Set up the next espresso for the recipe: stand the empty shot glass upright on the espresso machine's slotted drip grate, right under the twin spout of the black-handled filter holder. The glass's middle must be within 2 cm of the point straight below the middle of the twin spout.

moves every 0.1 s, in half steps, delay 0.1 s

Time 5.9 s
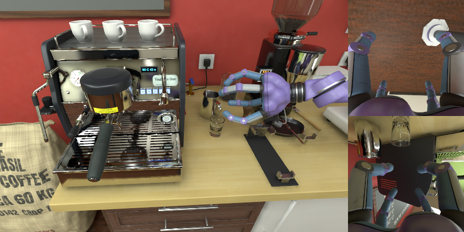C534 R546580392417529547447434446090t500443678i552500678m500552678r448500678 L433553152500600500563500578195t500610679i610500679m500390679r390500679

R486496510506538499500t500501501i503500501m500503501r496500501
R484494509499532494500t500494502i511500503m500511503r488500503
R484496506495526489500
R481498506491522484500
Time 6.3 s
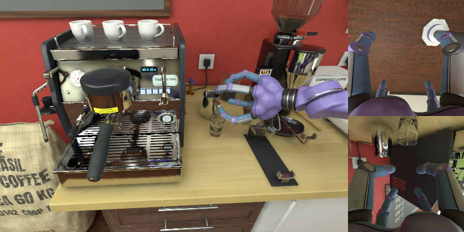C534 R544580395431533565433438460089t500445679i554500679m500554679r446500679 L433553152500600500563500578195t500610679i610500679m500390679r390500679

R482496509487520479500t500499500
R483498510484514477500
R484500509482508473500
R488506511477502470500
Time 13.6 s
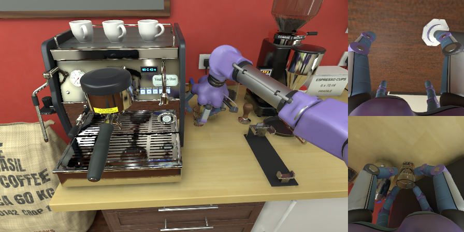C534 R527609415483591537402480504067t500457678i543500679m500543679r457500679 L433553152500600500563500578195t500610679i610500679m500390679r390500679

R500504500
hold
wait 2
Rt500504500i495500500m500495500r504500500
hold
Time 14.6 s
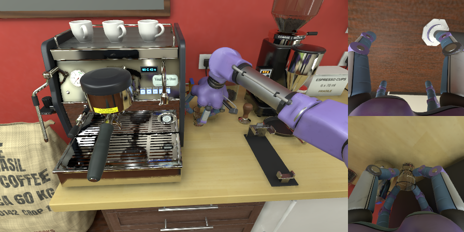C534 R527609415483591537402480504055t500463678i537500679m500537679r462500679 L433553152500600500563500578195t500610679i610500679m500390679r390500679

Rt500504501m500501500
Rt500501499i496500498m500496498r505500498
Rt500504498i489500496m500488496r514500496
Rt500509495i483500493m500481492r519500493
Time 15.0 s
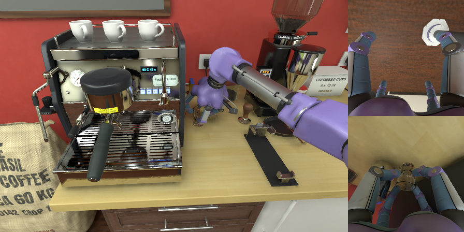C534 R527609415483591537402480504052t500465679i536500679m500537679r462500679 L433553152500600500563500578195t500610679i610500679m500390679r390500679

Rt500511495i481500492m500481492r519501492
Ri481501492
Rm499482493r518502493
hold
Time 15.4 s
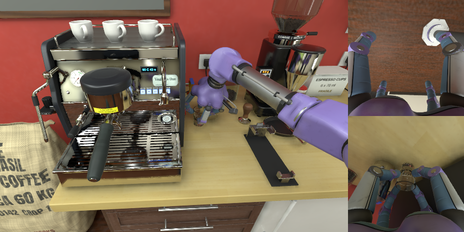C534 R527609415483591537402480504049t500466678i535500678m501535678r464499678 L433553152500600500563500578195t500610679i610500679m500390679r390500679

hold
R502486494
R506472487
R511464476
R516462462
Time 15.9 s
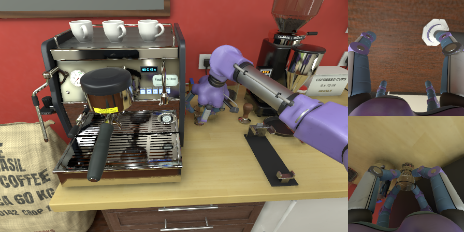C534 R528606413483591537402480504049t500466678i535500678m501535679r464499678 L433553152500600500563500578195t500610679i610500679m500390679r390500679

R519462447498496499500
R519464436498492499500
R519468426498488499500
R515470414497484501500
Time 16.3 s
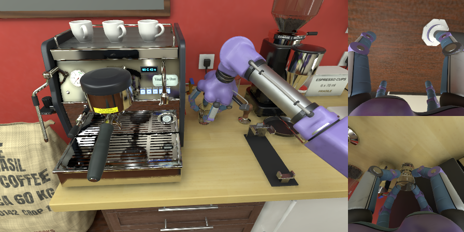C534 R532598401482591537402480500049t500466678i535500678m501535679r464499678 L433553152500600500563500578195t500610679i610500679m500390679r390500679

R510468403497482501500r518503493
R497470398497478501500
R480474402497476501500
R461478408498474499500
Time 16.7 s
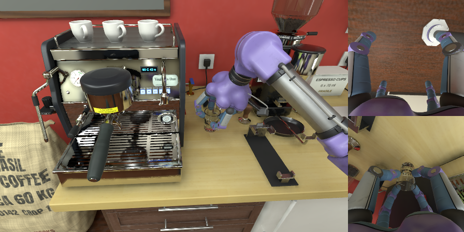C534 R532591381477591534403480486049t500466678i535499678m501535679r464499678 L433553152500600500563500578195t500610679i610500679m500390679r390500679

R446478412498472499500
R433478418497472501500
R426478423496472499500
R420478429497474501500
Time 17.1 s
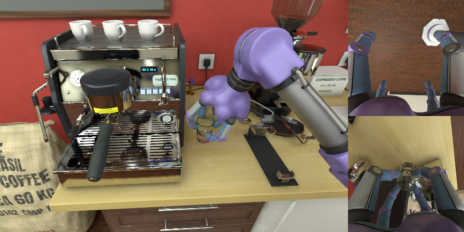C534 R520587362471591529407481468049t500466678i535500678m501535679r464499679 L433553152500600500563500578195t500610679i610500679m500390679r390500679

R418480432497476501500m498482492r517504493
R412486440
R409490453500496500500
R411498471
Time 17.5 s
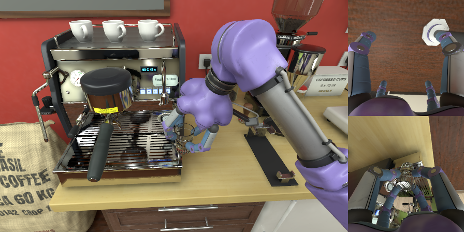C534 R502584349467591524412480456049t500466678i535500678m501535679r464499678 L433553152500600500563500578195t500610679i610500679m500390679r390500679

R420506489
R435512504
R450514510
R466514511
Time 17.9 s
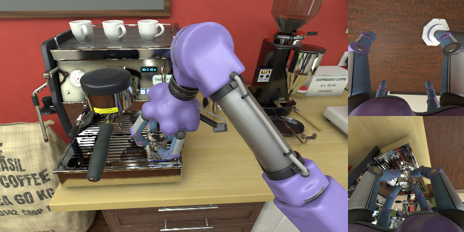C534 R485585347468592524412481456049t500466678i535500678m501535679r464500678 L433553152500600500563500578195t500610679i610500679m500390679r390500679

R479516510
R491512506
R499510502
R502508501
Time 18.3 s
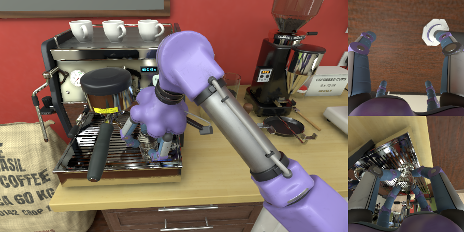C534 R482588348467591524412480456049t500466678i535500678m501535679r464500678 L433553152500600500563500578195t500610679i610500679m500390679r390500679

hold
hold
Ri483501493m497482492
R500502500t500505498i492501497m499491497r508502497
Rt500499500i501500500m500501500r499500500
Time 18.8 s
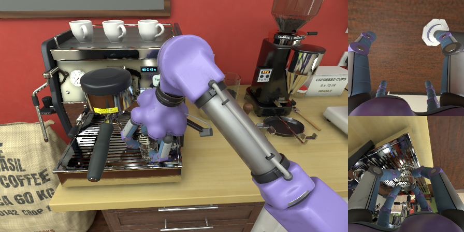C534 R482589348467591524412480456050t500466678i535500678m500535679r463499679 L433553152500600500563500578195t500610679i610500679m500390679r390500679

Rt500497500i502500500m500502500r498500500
Rt500496500i504500500m500504500r496500500
Rt500493500i507500500m500507500r495501500
Rt500494501r495501500
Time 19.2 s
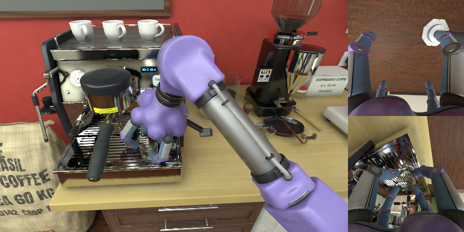C534 R482589348467591524412480456059t500461678i540500679m500540679r459499679 L433553152500600500563500578195t500610679i610500679m500390679r390500679

Rm500504500r497500500
Ri501500500m500501500r499500500
R500494500
R500484500
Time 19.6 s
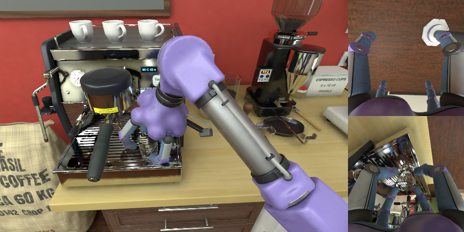C534 R482589348467591524412480456067t500457679i543500679m500543679r456500679 L433553152500600500563500578195t500610679i610500679m500390679r390500679

R500474500
R500470500
R500472500
R500478500
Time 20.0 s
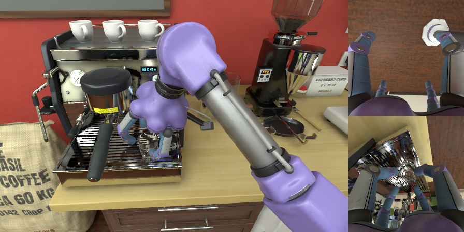C534 R482582348467591524412480456067t500457679i543500679m500543679r456500679 L433553152500600500563500578195t500610679i610500679m500390679r390500679

R500484500
hold
hold
R503502499t500501500i499500500m500498500r501500500
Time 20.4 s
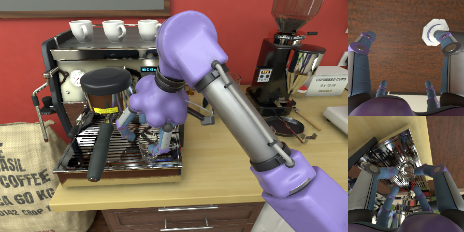C534 R482581348467591524412480456067t500457679i543500679m500543679r456500679 L433553152500600500563500578195t500610679i610500679m500390679r390500679

R514500490501504506500t500512500i488500500m500487500r512500500
R526502479504510512500
R544510472507510522500t500512500i488500500m500487500r513500500
R554522471507506532500t500512500i488500500m500487500r513500500
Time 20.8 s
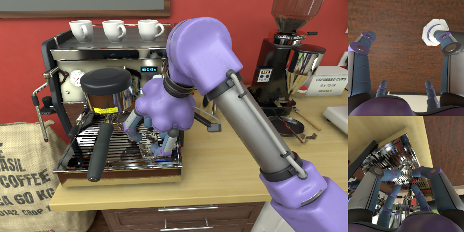C534 R487582344461587529412474460042t500470679i532500679m500531679r468500679 L433553152500600500563500578195t500610679i610500679m500390679r390500679

R556532478505498535500t500505500i494500500m500498499r506500499
R549540488504492537500t500504498i493500497m500492497r507500497
R534546499502484536500t500503500i495500500m500495500r505500500
R523550509500480532500t500504499i495500498m500494498r505500498
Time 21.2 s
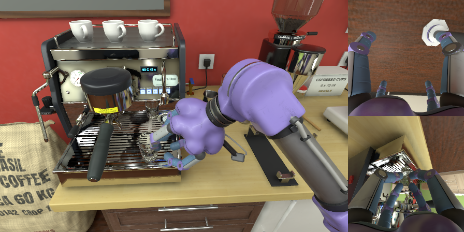C534 R497589341439573530423454455026t500477678i523500678m500523678r477500678 L433553152500600500563500578195t500610679i610500679m500390679r390500679

R513542513500480524500t500507497i491500495m500491495r509500495
R503532514503484517500t500501501i499500501m500500501r501500501
R494520513502490508500t500501500i497500500m500497500r502500500
R486512510501496503500t500505498i493500497m500492497r507500497
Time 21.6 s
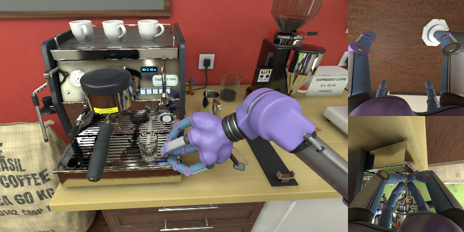C534 R497596344427565523435446446019t500481678i519500677m500519678r481500677 L433553152500600500563500578195t500610679i610500679m500390679r390500679

R480504508t500499500i502500501m500502501r498500501
R477502506t500497502r496500503
R474500506
R468500507t500498501
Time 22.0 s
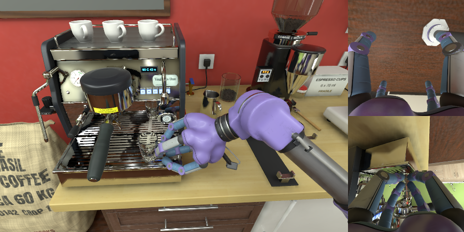C534 R492597345427564523436446446021t500480679i520500678m500520678r480500679 L433553152500600500563500578195t500610679i610500679m500390679r390500679

R464500507
R458500508
R456500508
R453500509
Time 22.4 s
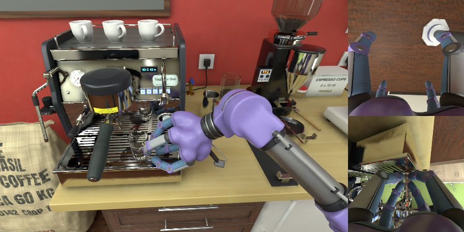C534 R482597347427564522436446446022t500479679i521500678m500520678r480500679 L433553152500600500563500578195t500610679i610500679m500390679r390500679

R453498509
R456500508
R461500507
R466500508
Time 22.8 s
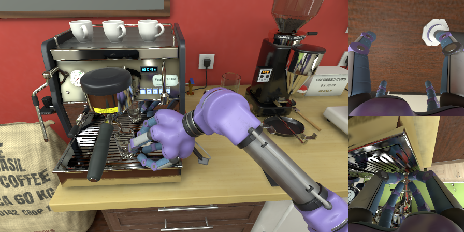C534 R474597349427564522436446446022t500479679i521500678m500520678r480500679 L433553152500600500563500578195t500610679i610500679m500390679r390500679

R472500505
R481500504
R489498502
R497500501
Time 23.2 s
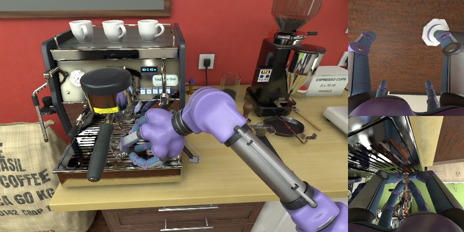C534 R470597350427564523436446446022t500479679i521500678m500520678r480500679 L433553152500600500563500578195t500610679i610500679m500390679r390500679

hold
hold
R511494498t500494500i506500500m500507500r493500500
R524488492t500482500i518500500m500518500r481500500
R545478487t500473500i529500500m500529500r471500500
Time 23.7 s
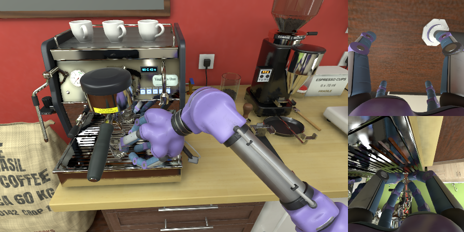C534 R471596349427564523435446446029t500476679i524500678m500524678r476500679 L433553152500600500563500578195t500610679i610500679m500390679r390500679

R558470482t500470500i533500501m500533501r467500500
R570466480t500478500
R573468477
R567474480t500496500
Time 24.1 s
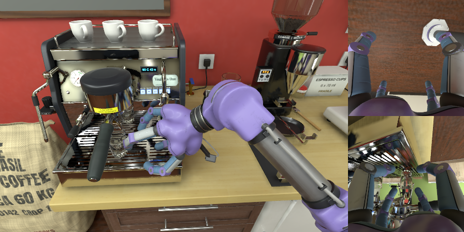C534 R484589345427564524435446446096t500442679i557500679m500557679r443500679 L433553152500600500563500578195t500610679i610500679m500390679r390500679

R556480482
R541486487
R527492492
R514498497
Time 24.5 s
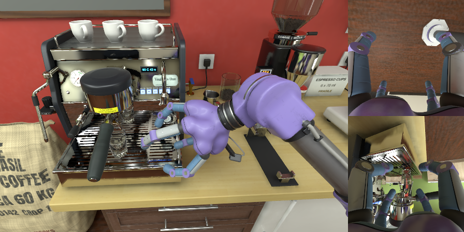C534 R495586342427564523435446446100t500440679i559500679m500560679r440500679 L433553152500600500563500578195t500610679i610500679m500390679r390500679

hold
hold
hold
hold
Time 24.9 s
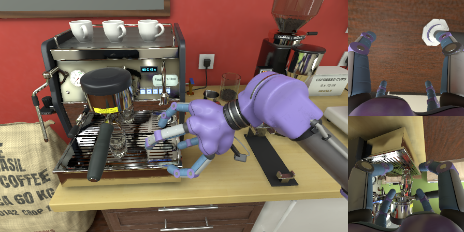C534 R496586342427564523436446446100t500440679i559500679m500560679r440500679 L433553152500600500563500578195t500610679i610500679m500390679r390500679

hold
hold
hold
hold
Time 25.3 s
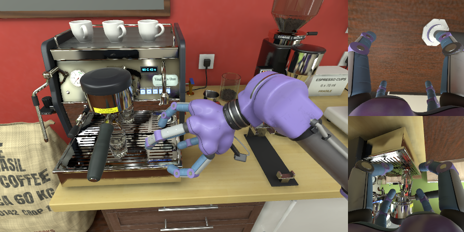C534 R496586342427564523436446446100t500440679i559500679m500560679r440500679 L433553152500600500563500578195t500610679i610500679m500390679r390500679

hold
hold
hold
hold
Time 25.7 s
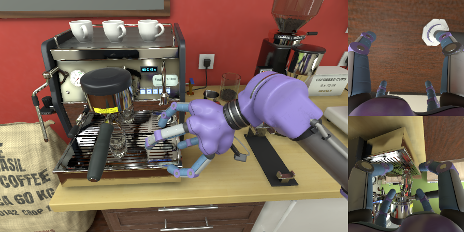C534 R496586342427564523436446446100t500440679i559500679m500560679r440500679 L433553152500600500563500578195t500610679i610500679m500390679r390500679

done
